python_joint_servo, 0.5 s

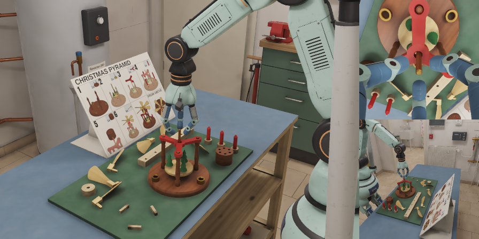R joints -4 11 112 -1 49 3, 421 29 192, 1 0 -100, 100 2 1, 29, tips 0 -22 146, 19 11 147, -19 11 147. Torso joints 274. Base. Camera -161 903 738, 50 -75 -44, -83 -56 2
arm.servo_j([-0.068, 0.198, 1.946, -0.011, 0.850, 0.050])
arm.gripper.move(0.029)
arm.move_thumb(0.000, -0.022, 0.146)
arm.move_index(0.019, 0.011, 0.147)
arm.move_middle(-0.019, 0.011, 0.147)
torso.move(0.274)
base.move(0.000, 0.000, 0.000)

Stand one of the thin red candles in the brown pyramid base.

arm.servo_j([0.149, 0.169, 1.961, 0.012, 0.832, 0.420])
arm.gripper.move(0.021)
arm.move_thumb(0.000, -0.021, 0.147)
arm.move_index(0.017, 0.010, 0.147)
arm.move_middle(-0.017, 0.010, 0.147)
